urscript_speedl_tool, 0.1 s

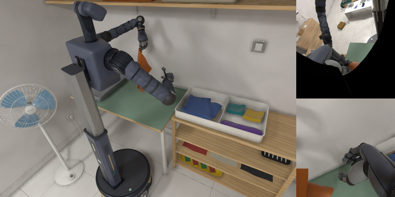R 65 819 1389, -48 41 78, 85 0 52, 29, tips 15 25 124, 21 69 125, 4 69 125, -13 69 122, -27 71 109. L -115 607 1521, -7 99 7, -16 -8 98, 0, tips 16 -42 126, 25 -53 127, 3 -48 126, -13 -47 122, -28 -49 110. Base. Camera 1880, -6 60 80, 100 9 0

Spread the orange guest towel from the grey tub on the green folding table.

speedl(in_tool([0.000, 0.000, 0.000, 0.00, 0.00, 0.00]), a=5) # right
rq_move(177) # right
set_thumb([0.000, 0.000, 0.000]) # right
set_index([0.000, 0.000, 0.000]) # right
set_middle([0.000, 0.000, 0.000]) # right
set_ring([0.000, 0.000, 0.000]) # right
set_little([0.000, 0.000, 0.000]) # right
speedl(in_tool([0.000, 0.000, 0.000, 0.00, 0.00, 0.00]), a=5) # left
rq_move(255) # left
set_thumb([0.000, 0.000, 0.000]) # left
set_index([0.000, 0.000, 0.000]) # left
set_middle([0.000, 0.000, 0.000]) # left
set_ring([0.000, 0.000, 0.000]) # left
set_little([0.000, 0.000, 0.000]) # left
set_base([0.000, 0.000, 0.00])
